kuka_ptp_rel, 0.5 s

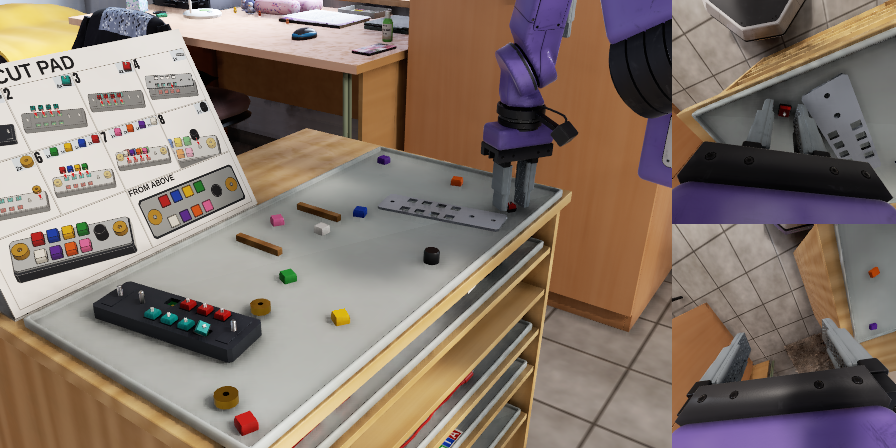R joints 105 42 91 98 60 123 -166, 500 -160 228, 0 0 -100, 0 100 0, 94. L joints 149 -15 25 127 5 -23 16, 355 90 26, 0 0 -100, 33 94 0, 28. Torso joints 680. Base. Camera -256 939 469, 70 -57 -43, -63 -77 -1

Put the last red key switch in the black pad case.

R: PTP_REL {A1 0.04, A2 0.05, A3 0.04, A4 0.18, A5 0.00, A6 0.03, A7 0.11}
L: PTP_REL {A1 4.09, A2 2.20, A3 0.56, A4 1.38, A5 0.87, A6 -3.61, A7 0.95}
L: GRIP(0.3)
